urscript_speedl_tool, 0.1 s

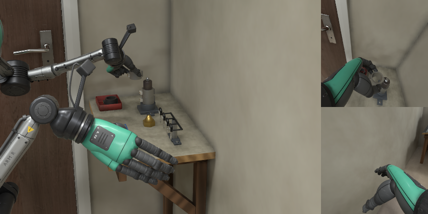R -20 443 868, 60 57 56, 65 5 -76, 96, tips 15 -12 123, 21 106 124, 4 106 125, -13 107 122, -28 104 102. L -94 531 1646, 58 69 43, 60 0 -80, 35, tips 15 -22 124, 24 -72 125, 6 -72 125, -10 -42 56, -22 -41 51. Base. Camera 692, 0 37 93, 100 0 0

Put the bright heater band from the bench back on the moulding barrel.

speedl(in_tool([0.000, 0.000, 0.000, 0.00, 0.00, 0.00]), a=5) # right
rq_move(0) # right
set_thumb([0.000, 0.000, 0.000]) # right
set_index([0.000, 0.000, 0.000]) # right
set_middle([0.000, 0.000, 0.000]) # right
set_ring([0.000, 0.000, 0.000]) # right
set_little([0.000, 0.000, 0.000]) # right
speedl(in_tool([0.068, -0.001, 0.072, 0.00, 0.00, 0.00]), a=5) # left
rq_move(202) # left
set_thumb([0.000, 0.000, 0.000]) # left
set_index([0.000, 0.000, 0.000]) # left
set_middle([0.000, 0.000, 0.000]) # left
set_ring([0.000, 0.000, 0.000]) # left
set_little([0.000, 0.000, 0.000]) # left
set_base([0.000, 0.000, 0.00])
